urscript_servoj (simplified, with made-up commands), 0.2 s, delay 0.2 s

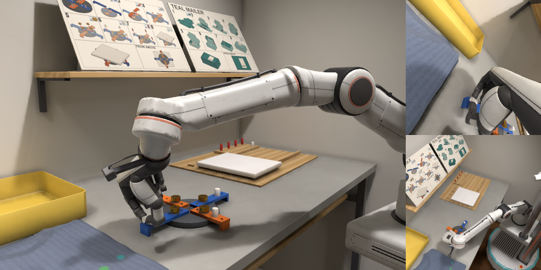R joints -75 55 48 -69 96 44, 388 660 23, 2 -26 -97, 100 7 0, 2, tips 24 48 154, 26 81 156, 9 62 102, -14 57 91, -30 56 82. Torso joints 368. Base. Camera -278 972 358, 81 -56 -18, -57 -82 0
servoj([-1.3003, 0.9528, 0.8309, -1.2069, 1.6780, 0.7693])
rq_move(251)
set_thumb([0.024, 0.048, 0.154])
set_index([0.026, 0.081, 0.156])
set_middle([0.009, 0.062, 0.102])
set_ring([-0.014, 0.057, 0.091])
set_little([-0.030, 0.056, 0.082])
set_torso([0.368])
set_base([0.000, 0.000, 0.0000])

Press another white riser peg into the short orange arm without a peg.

servoj([-1.3006, 0.9533, 0.8320, -1.2078, 1.6772, 0.7710])
rq_move(255)
set_thumb([0.025, 0.051, 0.154])
set_index([0.026, 0.078, 0.156])
set_middle([0.009, 0.062, 0.095])
set_ring([-0.014, 0.057, 0.085])
set_little([-0.029, 0.057, 0.078])
set_base([0.000, 0.000, -0.0001])
